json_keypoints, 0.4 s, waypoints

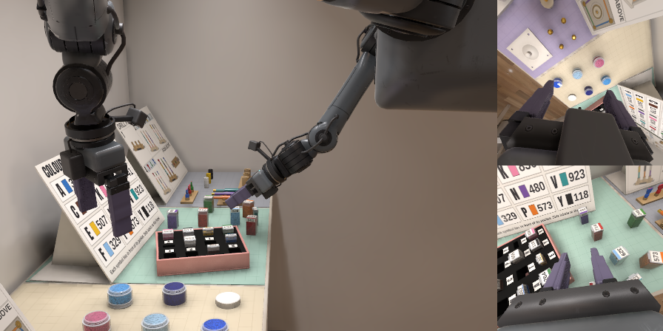R 496 -446 101, 80 6 -60, 7 -100 0, 39. L 483 167 265, 5 -19 -98, 88 -46 14, 94. Base. Camera 18 846 533, 31 -92 -24, -95 -32 -1
{"right": {"points": [400.2, -453.4, 173.5, 493.5, -416.7, 101.1, 497.8, -476.0, 100.9]}, "left": {"points": [476.3, 189.2, 382.6, 532.8, 140.3, 272.8, 432.9, 192.9, 257.1]}, "base": [0.0, 0.0, 0.000]}

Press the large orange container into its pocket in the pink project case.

{"right": {"points": [414.7, -561.6, 160.6, 514.0, -550.3, 87.8, 502.8, -608.6, 87.7]}, "base": [0.1, -0.1, 0.000]}
